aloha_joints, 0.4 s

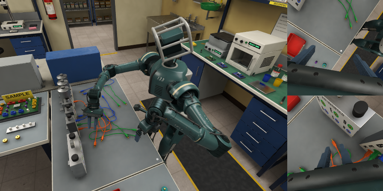R joints 80 17 -82 80 77 -64 6, 564 38 134, 28 41 -87, 83 -55 0, 27. L joints 81 83 -50 122 113 -103 -24, 332 316 292, 9 -24 -97, -93 -36 1, 110. Torso joints 457. Base. Camera 573 781 940, -34 -71 -62, -91 41 3
[1.407, 1.445, -0.876, 2.135, 1.981, -1.791, -0.416, 1.00, 1.393, 0.303, -1.430, 1.399, 1.335, -1.108, 0.102, 0.25, 0.457, 0.000, 0.000, 0.000]

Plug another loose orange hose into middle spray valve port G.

[1.407, 1.446, -0.875, 2.135, 1.981, -1.791, -0.416, 1.00, 1.323, 0.174, -1.403, 1.134, 1.490, -1.099, -0.403, 0.25, 0.457, 0.000, 0.000, 0.000]
